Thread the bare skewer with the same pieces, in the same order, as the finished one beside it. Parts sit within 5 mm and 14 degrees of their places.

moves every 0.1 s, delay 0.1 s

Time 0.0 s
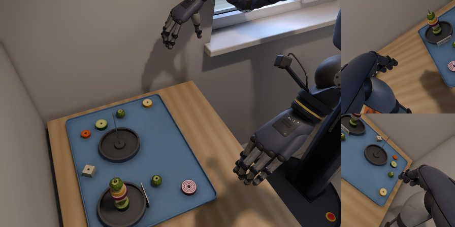C548 R507627446500600500414500449096t515488623i521606624m504606625r487607622l472604602e569622511 L544627330500600500586500551096t515512623i521394624m504394625r487393622l472396602e628612303

hold
Rm500498500
Ri498500500m500481499r500489501l500498501
Ri496500500m500456485r500458494l502476507
Ri495500500m502446462r502437467l506446496
Rm502461457r503451448l507440468
Ri498500500m502484470r502479458l505464455
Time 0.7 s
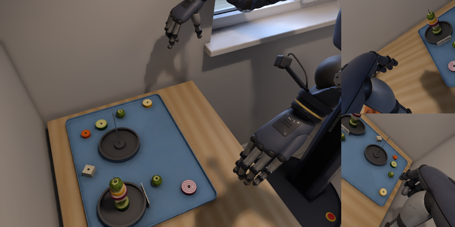C548 R507627446500600500414500449076t515488623i517605624m505552598r489548601l476560605e569622511 L544627330500600500586500551096t515512623i521394624m504394625r487393622l472396602e628612303

Rl501490466
Rm500499494l500501485
Rt500501500i500499500m500500496r500501495
R500502496498503500500t500509501i500491501l501501497
R501506490496508499500t500514501i500488501
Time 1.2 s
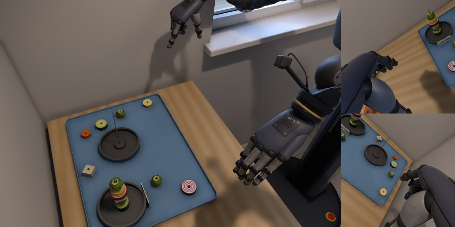C548 R507627445500600500414500449070t515489623i515604624m506544575r490540568l479539561e569623510 L544627330500600500586500551096t515512623i521394624m504394625r487393622l472396602e628612303

R500508486494512498500t500515501i500485501l500500499
R498509486492514498500t500513500i500486500
R496509487491515499500t500503500i500497500
R494508488492515499500t500513500i500488500m500500498r500500499l500500499
R492508488492515498500t500505500i500496500m500500499r501500500l501500500
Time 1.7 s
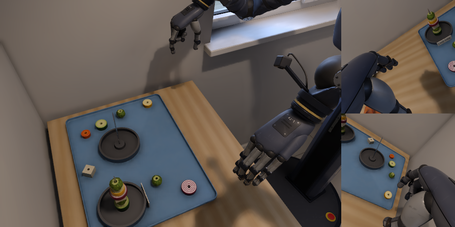C548 R506631438501599486404497472043t515507624i515586625m506544574r490540566l478539560e570630503 L544627330500600500586500551096t515512623i521394624m504394625r487393622l472396602e628612303

R491509488491515498500t500510499i500490499r500500499l501500499
R489511487491515498500t500499500i500502500m500500501r500500501l500500501
R486511486492515498500
R484511487493514499500
R483511487494511499500
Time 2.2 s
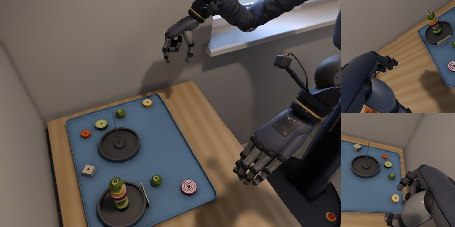C548 R499637430499595470400499500034t515513624i515581625m506544574r490540566l478539560e570637493 L544627330500600500586500551096t515512623i521394624m504394625r487393622l472396602e628612303

R487507491496507500500
R495503496
hold
R501499501500500500500
hold
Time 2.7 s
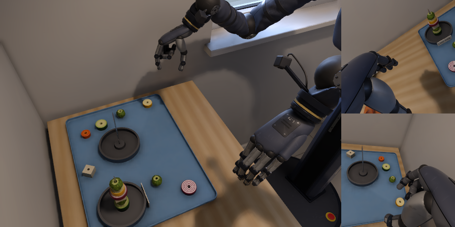C548 R495639427497594466400500509035t515512625i515581625m506544574r490540567l478539560e569638489 L544627330500600500586500551096t515512623i521394624m504394625r487393622l472396602e628612303

R500500500 B503500505
B512500519
R499501498 L500500498 B522501537
R497501495 B531501552
B537502559
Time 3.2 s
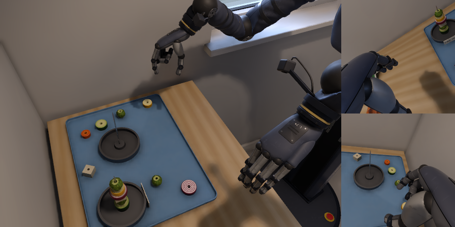C548 R490639412499594465400500501035t515512625i515581625m506544574r490540567l478539560e556638475 L547626319500600499582500558096t515512623i521394624m504394625r487393622l472396602e633612296

R499501496 L499502496 B539502563
B537502560
B531502550
B522501536
B512500518
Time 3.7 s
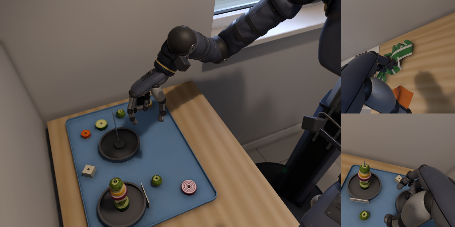C548 R480640362507594467402500480035t515512625i515581625m506544574r490540567l478539560e532638442 L556628284500600500567500574096t515512623i521394624m504394625r487393622l472396602e645612283

L501498504
R500499506 L500498505
hold
hold
hold
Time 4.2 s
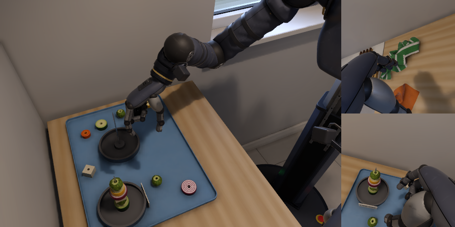C548 R480639360507594467402500478035t515512625i515581625m506544574r490540567l478539560e532638441 L557627283500600500566500575096t515512623i521394624m504394625r487393622l472396602e645612282

hold
hold
hold
R494504508t500499500i500501500
R487509514
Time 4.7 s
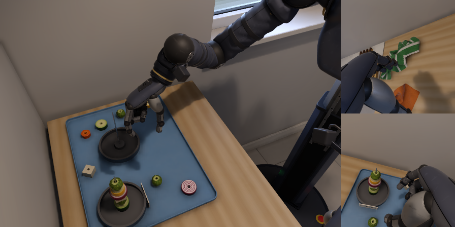C548 R479639360507594467402500478035t515512625i515581625m506544574r490540567l478539560e532638442 L557627282500600500566500575096t515512623i521394624m504394625r487393622l472396602e645612282

R479513523500501500500
R472514531
R467513536500502500500
R466512537
R466513537500502500500
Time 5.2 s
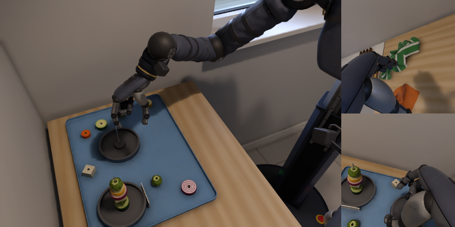C548 R465646375507594467402500480036t515512625i515582625m506544574r490540567l478539560e533636452 L557627282500600500566500575096t515512623i521394624m504394625r487393622l472396602e645612282

R467515536500502500500
R469519535500503500500
R471524534500503501500
R473529533500502501500
R475532532500502500500
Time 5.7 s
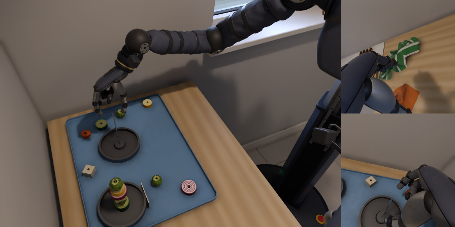C548 R447657394506594466401500484036t515512625i515582625m506544574r490540567l478539560e533634458 L557627282500600500566500575096t515512623i521394624m504394625r487393622l472396602e645612282

R476534530500503500500
R477535528
R479536526501502501500
R480535524501502501500
R485530519
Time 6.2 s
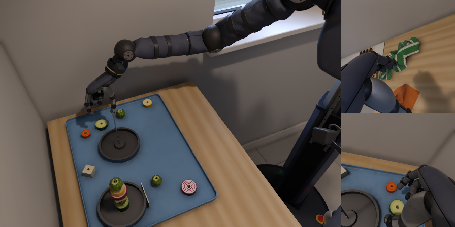C548 R434676410505594466401500487036t515512625i515582625m506544574r490540567l478539560e531633456 L557627282500600500566500575096t515512623i521394624m504394625r487393622l472396602e645612282

R490522513
R495511507
R499503502
hold
hold
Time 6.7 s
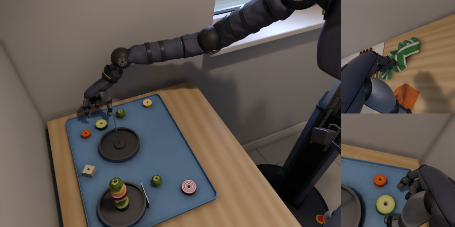C548 R430684415504594466401500488036t515512625i515582625m506544574r490540567l478539560e530632454 L557627282500600500566500575096t515512623i521394624m504394625r487393622l472396602e645612282

hold
R500506496
R501512493t500504500i500496500
R501516493t500505500i500495500
R500517495t500505500i500495500
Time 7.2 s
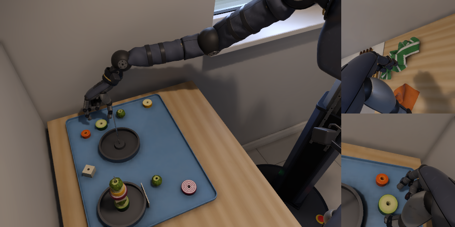C548 R431688413504594466401500488033t515514625i515580625m506544574r490540567l478539560e529633451 L557627282500600500566500575096t515512623i521394624m504394625r487393622l472396602e645612282

R501515497t500504500i500495500
R501511499t500504500i500495500
R500506500t500504500i500495500
R500502500t500504500i500495500
Rt500500499i500499500
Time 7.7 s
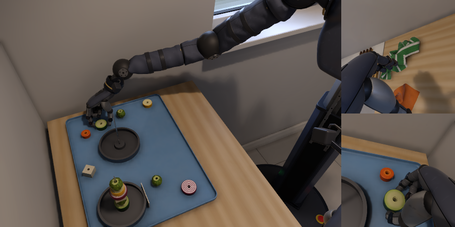C548 R431694412504594466401500488025t515519625i515573626m506544574r490540567l478539560e529634449 L557627282500600500566500575096t515512623i521394624m504394625r487393622l472396602e645612282

Rt500505499i500496499m500500499r500500499l501500499
R500499500t500507499i500493499m500500497r500500497l501500497
R500493500
R500484500t500508499i500493499m500500497r500500497l501500497
R503472497t500505499i501495499m500500497r500500497
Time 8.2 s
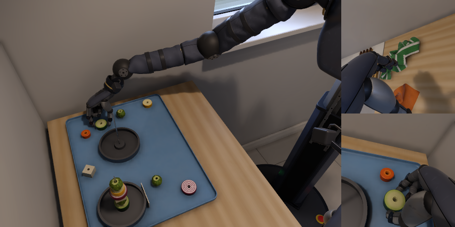C548 R431692412504594466401500488023t515520624i515572626m506544571r490540564l479539557e530634450 L556627282500600500566500575096t515512623i521394624m504394625r487393622l472396602e645612282

R507462493t500504499i501496499m500500497r500500497l500500498
R510456490r500501498l500501499
R511454488
R513454486i500495499l500501499
R514456484t500506499m500500499r499501499
